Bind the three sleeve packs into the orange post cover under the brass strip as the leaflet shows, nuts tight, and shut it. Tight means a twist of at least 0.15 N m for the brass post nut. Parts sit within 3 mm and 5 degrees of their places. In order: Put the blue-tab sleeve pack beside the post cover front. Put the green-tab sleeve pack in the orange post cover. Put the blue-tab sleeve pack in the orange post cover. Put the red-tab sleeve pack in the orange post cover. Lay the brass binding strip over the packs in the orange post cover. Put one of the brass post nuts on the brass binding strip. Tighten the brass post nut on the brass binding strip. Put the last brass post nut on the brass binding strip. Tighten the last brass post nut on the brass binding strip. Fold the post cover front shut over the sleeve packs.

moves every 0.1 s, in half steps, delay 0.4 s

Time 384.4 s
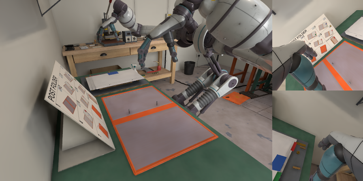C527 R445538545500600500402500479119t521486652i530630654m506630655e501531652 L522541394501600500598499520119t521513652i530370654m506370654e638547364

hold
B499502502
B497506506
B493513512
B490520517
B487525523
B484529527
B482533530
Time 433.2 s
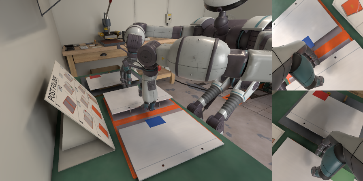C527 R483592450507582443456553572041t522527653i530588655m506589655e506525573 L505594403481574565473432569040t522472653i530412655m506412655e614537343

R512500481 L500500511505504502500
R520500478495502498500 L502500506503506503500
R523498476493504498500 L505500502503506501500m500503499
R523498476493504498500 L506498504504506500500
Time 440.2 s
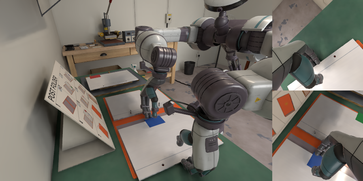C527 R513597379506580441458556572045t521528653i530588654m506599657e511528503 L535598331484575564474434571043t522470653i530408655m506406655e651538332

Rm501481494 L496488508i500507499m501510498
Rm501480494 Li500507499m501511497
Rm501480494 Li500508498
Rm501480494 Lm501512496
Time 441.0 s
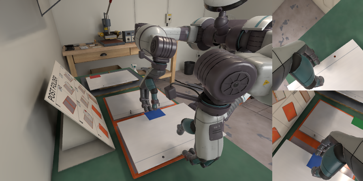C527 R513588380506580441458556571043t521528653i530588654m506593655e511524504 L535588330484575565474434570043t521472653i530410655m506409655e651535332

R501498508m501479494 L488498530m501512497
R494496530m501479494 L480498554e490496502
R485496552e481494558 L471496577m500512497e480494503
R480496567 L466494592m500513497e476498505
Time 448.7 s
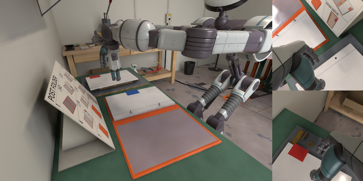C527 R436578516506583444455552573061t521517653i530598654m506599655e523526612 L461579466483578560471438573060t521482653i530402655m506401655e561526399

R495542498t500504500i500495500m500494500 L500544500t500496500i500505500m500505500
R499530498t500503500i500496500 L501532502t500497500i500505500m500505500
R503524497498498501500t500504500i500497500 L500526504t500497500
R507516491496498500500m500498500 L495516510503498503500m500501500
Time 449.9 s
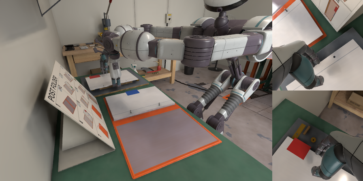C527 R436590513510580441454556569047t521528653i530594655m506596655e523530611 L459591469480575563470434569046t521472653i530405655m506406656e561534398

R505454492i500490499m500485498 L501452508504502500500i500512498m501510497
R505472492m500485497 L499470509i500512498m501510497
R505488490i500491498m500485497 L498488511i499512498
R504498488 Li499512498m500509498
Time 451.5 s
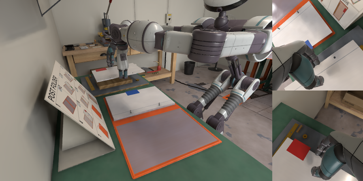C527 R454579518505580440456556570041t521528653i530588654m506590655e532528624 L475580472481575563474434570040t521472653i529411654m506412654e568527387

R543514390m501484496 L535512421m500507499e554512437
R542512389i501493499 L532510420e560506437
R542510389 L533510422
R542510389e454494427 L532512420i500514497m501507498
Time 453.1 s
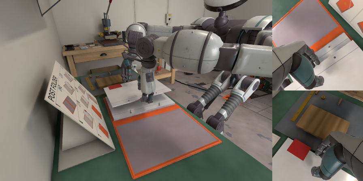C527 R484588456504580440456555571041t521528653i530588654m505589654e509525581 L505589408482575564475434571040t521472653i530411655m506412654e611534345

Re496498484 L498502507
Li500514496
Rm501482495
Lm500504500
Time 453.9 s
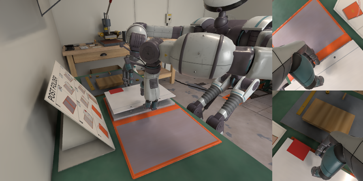C527 R486589447504580440456555571040t521528653i530587654m505589654e506525573 L507590400482575564475434571040t521472653i530411654m506412654e617535342

R512508485494502502500 L495508515502504506500
R512508485m500481494 L495508515502504506500m500504499
R512506485494500500500 L495508515
R510506486494500500500i500496499 L495508515504504505500i500516497
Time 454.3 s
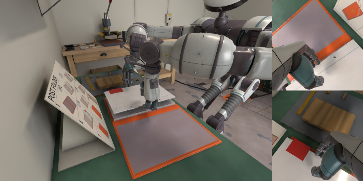C527 R486590447504580440456555571041t521528653i530587655m507589655e506525572 L507591400482575564476434571041t521472653i530411655m506411655e617535342

R510504486i500497499
Li500517497
Rm500481493 L496500518503502503500
L496500518m500504498
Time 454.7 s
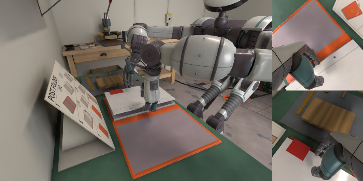C527 R487592447501579439456555571040t522528653i530587655m506589655e506526573 L507593399481575563478434572041t521472653i530411655m506411655e618536342

hold
hold
Ri500498500
Li499518496
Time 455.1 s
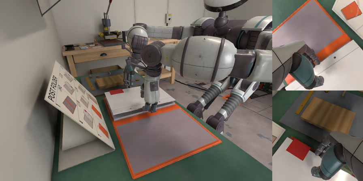C527 R487592447501579439456555571040t521528653i530587654m506588654e506526573 L507593399481575563478434572040t521472653i530411655m506412655e618536342

R507500485496500500500 L496502518
R508502486 L496504518505502502500m500504500
R508506486497498499500 L496508518m500503500
R505510485497498499500i500499500m501482495 L496512518507504502500
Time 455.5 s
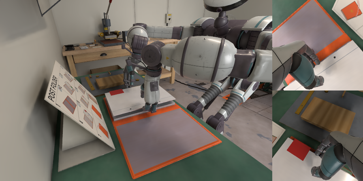C527 R487592447501579439456555571040t522528653i530587654m506588654e506526573 L507593399481575563478434572040t521472653i530411655m506412654e618536342

R505512485 L496514518
R507516485 L496516518m501503500
R508516486497500497500 L496516518
R508516486i500499500 L496518518504502500500i501517496
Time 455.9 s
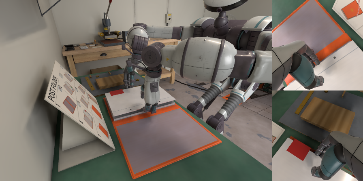C527 R487593447501580440456554572040t521528653i530587654m506588654e506526572 L507595399481575563478434572040t521472653i529411655m505412654e618538342

R507510485 L494516519m500500501
hold
Li500511498m500498500
Ri500501500 Li500510499
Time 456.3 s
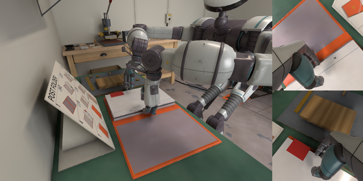C527 R487596447501580440456554572040t522528653i530587654m506588654e506528572 L507597399481575564478433571037t521472653i529415654m506415654e618539342

Rt500499500i500502500m500484495 Lt500501500i500508500m500498500
R505506490t500495500i500506500m500488495 L495508515t500505500i500503500m500494500
R500506496t500492500i500511500m500493496 L499508509t500508500i500498501m500491500
R498506501t500491500i500513500m500497497 L501508504t500509500i500494501m500490500
R498502505t500494500i500507500m500501499 L502506499i500491501
R496502508i500507500m500503500 L505506496i500489501
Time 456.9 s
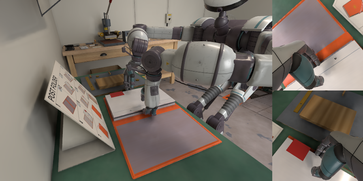C527 R487596447501580441456554572040t521527653i530587654m506588654e506528572 L507598399481575564478434571038t521472653i530416654m506412654e618539342

R495504508i500507501m500505501 L504506492i500492500m499495500e508498497
R496502506i500502501m500509503 L504506492i500495500m499494501e506496498
R497498503i500498500m500511503 L502504495m499492501
R499484503m500511503 L503488497
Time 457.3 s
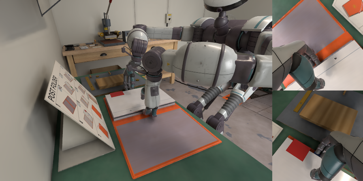C527 R487597448502579439456555571053t521518653i530596654m506587651e506529574 L508598399481574565479433571054t521482653i530409655m506406654e619540341

R500466500m500511503 L501470497m499491501
R499450498i500499500m500503501 L499450498m500496501
R500442500m500499499e503470501 L500442500m500502500
R500448500m500497499e503472501 L503448501m501504500e500474500
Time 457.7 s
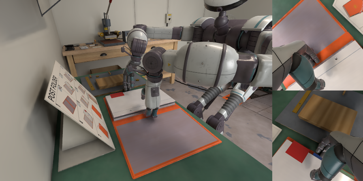C527 R486596450502579439457556571059t521518653i530600655m506594653e507528575 L508598398482574565479432571058t521482653i530402655m506405654e620539341

R500460500e502482499 L500460500
R499478498e501486497 L497476499
Re500496500
L500500500
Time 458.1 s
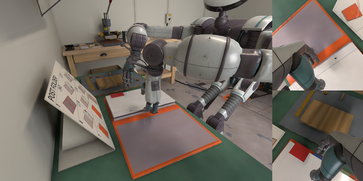C527 R486586449502579439457556571061t521517653i530598654m506600655e507523576 L508588398481573565479432570061t521482653i530402655m505399655e620535341

hold
hold
hold
L492504518497496497500
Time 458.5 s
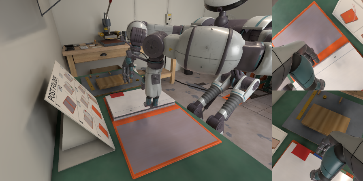C527 R486582449502579439457556571061t521517653i530598654m506598654e507522576 L508584398481573565479432570060t521482653i530402655m506401655e620533341

L483508536493490492500
L481512546492488490500
L483514540492490490500
L488522526e470496517
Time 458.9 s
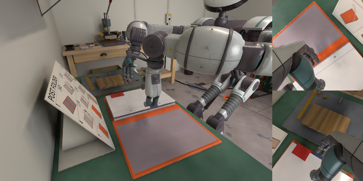C527 R486582449502579439457556571061t521517653i530598654m506598654e507522576 L508584398481573565479432570060t521482653i530402655m506401655e619533341

L495526510499498498500
L500518500500498500500
hold
L498500501
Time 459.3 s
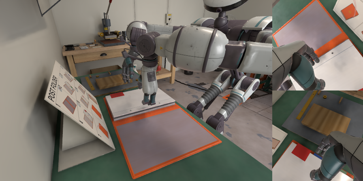C527 R486582450502579439457556571061t521517653i530598654m506598654e507522576 L505587406482578560470438572060t521482653i530402655m506401655e609532346

hold
hold
hold
L502502499
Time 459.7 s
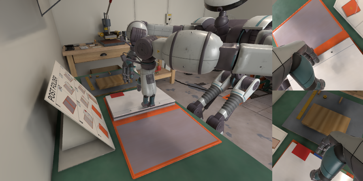C527 R486582449502579439457556571061t521517653i530598654m506598654e507521575 L504590406481578560469438572060t521482653i530402655m506401655e609533346

L500506500
L500510500
L500510500
L500510500
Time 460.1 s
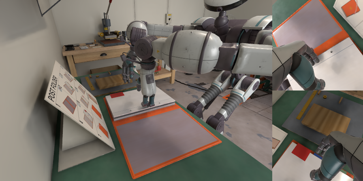C527 R486582449502579439457556571061t521517653i530598654m506598654e507521576 L504590406481578559469438572060t521482653i530402655m506401655e609533346

L500510500
L500510500
L500510500
L500510500
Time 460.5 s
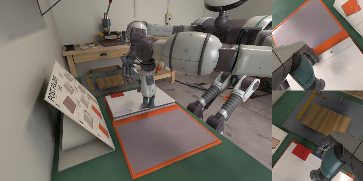C527 R486582449502579439457556571061t521517653i530598654m506598654e507521576 L504592406481578560469438572060t521482653i530402655m506401655e609534346

L500514500i500497500
L501514502
L498500501500500500500
Li499494501m499497501
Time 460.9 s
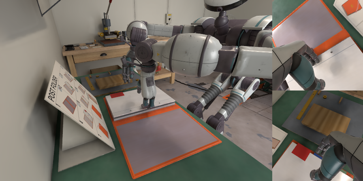C527 R486582449502579439456556571061t521517653i530598654m506598654e507521575 L504593406481578559469438572058t521482653i530405654m506403654e609535346

L498502501i499494501m499497500
Lm500499500
Li500495500m500499500
Li500494500
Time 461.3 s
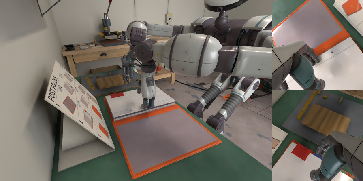C527 R486582449502579439457556571061t521517653i530598654m506598654e507521576 L504593406481579559469439572059t521482653i530404654m506402655e609534346

L501502502502500499500
L501482502
L500460500i500494501
L506454487503504503500i500499500m500501500
L515466471507510508500i500503500
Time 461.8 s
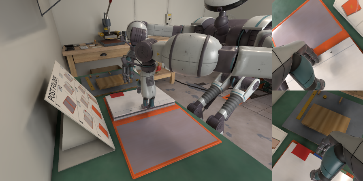C527 R486582449502579439457556571061t521517653i530598654m506598654e507521576 L504593406481579559469438572060t521482653i530403654m506401654e609535346

L520484456508512510500i500504500
L519494454508510510500i500503500e550504475
L512500470507506506500
hold
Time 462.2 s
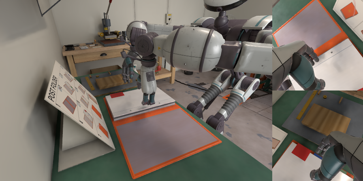C527 R486582450502579439457556571061t521517653i530598654m506598654e508521576 L506585404481577561473436572062t521482653i530399655m506402655e613533344

L498500501500502500500
hold
hold
hold
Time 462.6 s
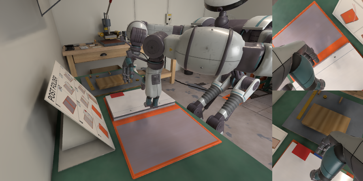C527 R486582449502579439456556571061t521517653i530598654m506598654e507521576 L508584398481573566480432570060t521482653i530401655m506402655e620534341

hold
L492504520496494495500
L485510540493490492500
L481516547492488490500
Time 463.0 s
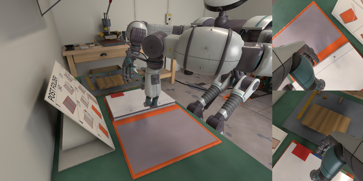C527 R486582449502579439457556571061t521517653i530598654m506598654e507521576 L508584398481573566480432570060t521482653i530401655m506402655e620533341

L484520538493490492500
L491526522496494495500
L497530510
L501522502
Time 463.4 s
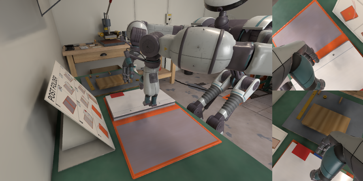C527 R486582449502579439457556571061t521517653i530598654m506598654e507521575 L506586404481576562473436572060t521482653i530401655m506402655e613533344

L500508500500500500500
hold
hold
hold
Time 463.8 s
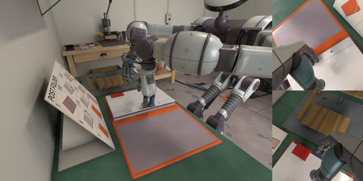C527 R486582449502579439457556571061t521517653i530598654m506598654e507521575 L505591407481578560469438572060t521482653i530401655m506402655e610535346

L500504500
L500508500
L500508500e500496500
L500506500
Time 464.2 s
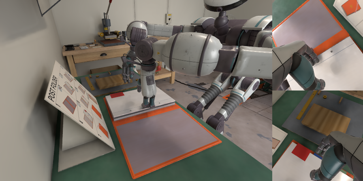C527 R486582449502579439457556571061t521517653i530598654m506598654e507521576 L505591407481578560469438572060t521482653i530401655m506402655e610535346

L499506498
L497506499500498500500
L496506500
L496506500500498500500i501497500
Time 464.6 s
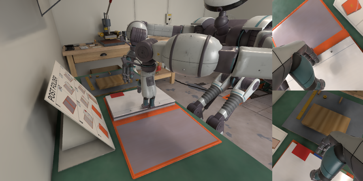C527 R486582449502579439457556571061t521517653i530598654m506598654e507521576 L505592407481578560469438572060t521482653i530403655m506402655e610535346

L496508500500498500500i501496500m500499500
L497508499i500498500
L499504498i500501500
L502504499i500501500
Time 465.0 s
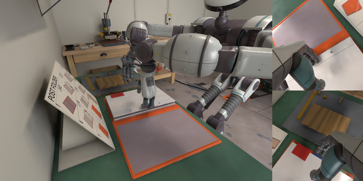C527 R486582449502579439457556571061t521517653i530598654m506598654e507521576 L504593406481578559468438572059t521482653i530403655m506402654e609535346

L501504502
L501504502
L501504502
hold
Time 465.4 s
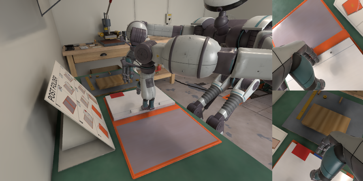C527 R486582449502579439457556571061t521517653i530598654m506598654e507521576 L504594406480578559468438572060t521482653i530402655m506402654e609536346

hold
L500478500502502499500i499498500
L502454499502504499500
L507448485503506503500i500499500
L516462468505510507500
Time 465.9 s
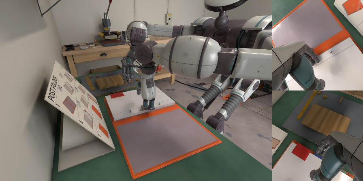C527 R486582449502579439457556571061t521517653i530598654m506598654e507521576 L504595406480578559468438572060t521482653i530403654m506402654e609536346

L520478456508512510500e549496476
L518488457510512509500
L513496472
hold
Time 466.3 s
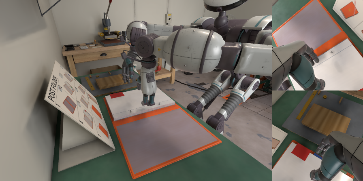C527 R486582450502579439457556571061t521517653i530598654m506598654e507521576 L506586404481577561473436572061t521482653i530401654m506401654e613533344

hold
hold
B501500501
B509504506
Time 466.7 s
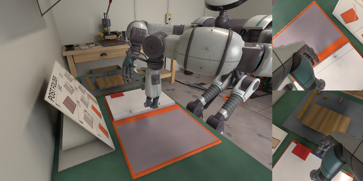C527 R486582449502579439457556571061t521517653i530598654m506598654e508521575 L508584398481573566479432570061t521482653i530401654m506401654e620534341

L499500498501500502500 B523510516
B537515526
B546519532
B546519532
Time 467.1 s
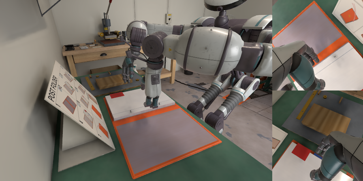C527 R486582448502579439456556570061t521517653i530598654m506598654e506521574 L508584397481574565479432570061t521482653i530401654m506401654e620534340

B539516527
B524510517
hold
hold
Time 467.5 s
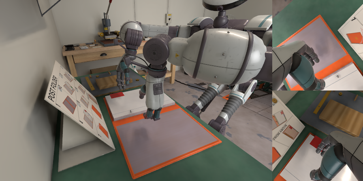C527 R478583417508579440451556567061t521517653i530598654m506598654e489521546 L505585368475573564473432568061t521482653i530401654m506401654e622534322

hold
hold
hold
hold
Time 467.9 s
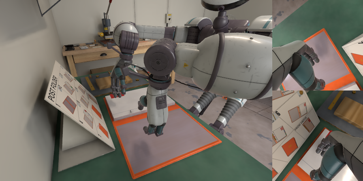C527 R477582407509579440448555565060t521517653i530598654m506598654e484521535 L506584359473573563471431567061t521482653i530401654m506401654e624534316

hold
hold
hold
hold
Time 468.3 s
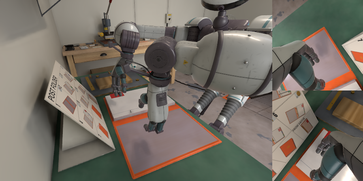C527 R477583407509579440448556565060t521517653i530598654m506598654e484521536 L506584359473573563471432567061t521482653i530401654m506401654e624534316

hold
Rt500498501i499503501m500497499
Rt500490502i497513502m500480489
Rt500479501i494523501m501465470
